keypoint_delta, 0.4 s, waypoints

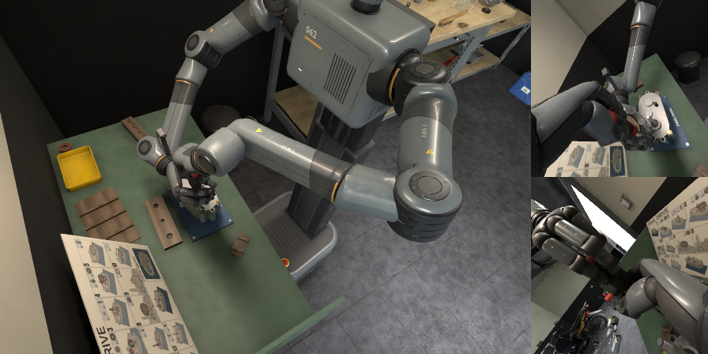R -73 723 457, 99 -2 -14, -14 0 -99, 4, tips 17 36 123, 24 57 125, 6 57 125, -14 57 121. L -104 669 460, 0 100 0, 75 0 -67, 18, tips 17 -29 123, 25 -58 123, 6 -68 125, -14 -43 56. Base. Camera 1807, 8 82 57, 99 -10 0

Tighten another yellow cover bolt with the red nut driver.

R500500500500500504499500495t500500500i500499499m500500500r500500500 L501503500524499510478499489t500510500i501484501m500491499r500501504 B500500500
